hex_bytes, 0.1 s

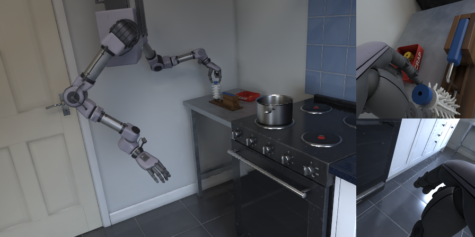R -164 719 1264, 31 95 10, 68 -15 -72, 96, tips 15 -12 123, 26 105 124, 5 106 125, -16 106 122, -40 102 103. L 219 471 2070, -2 100 0, -96 -2 28, 22, tips 15 -21 124, 23 -72 126, 5 -43 74, -11 -40 65, -27 -38 59. Camera 1476, -3 33 94, 99 10 0

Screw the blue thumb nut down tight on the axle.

8007FF8008008008000008008008008008008008008008008008008008008008008018098007FC7FE574C59800800800800800800800800800803800811800800800
